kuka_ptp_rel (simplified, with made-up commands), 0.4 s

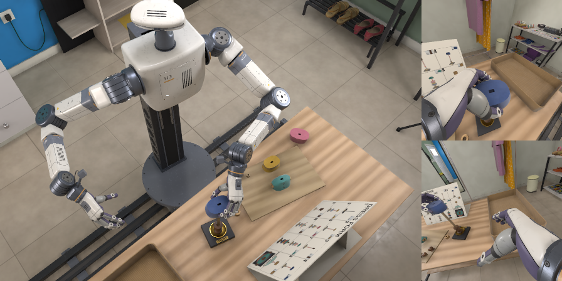R joints -45 48 47 112 106 -52 9, 381 -433 286, 20 74 -64, 97 -26 0, 96, tips 15 -12 123, 21 106 124, 4 106 125, -13 107 122, -28 104 102. L joints 59 21 -70 94 44 -49 77, 579 -109 291, -10 -64 -76, -99 16 0, 65, tips 15 -7 124, 21 -87 126, 4 -88 125, -13 -86 122, -27 -84 109. Torso joints 761. Base. Camera 1061 -454 1673, -45 29 -84, 55 84 0

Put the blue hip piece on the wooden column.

R: PTP_REL {A1 0.02, A2 -0.06, A3 -0.04, A4 -0.06, A5 0.03, A6 -0.01, A7 -0.13}
L: PTP_REL {A1 -6.34, A2 -1.43, A3 -3.24, A4 -7.34, A5 -4.94, A6 9.41, A7 -1.72}
L: GRIP(50.5)
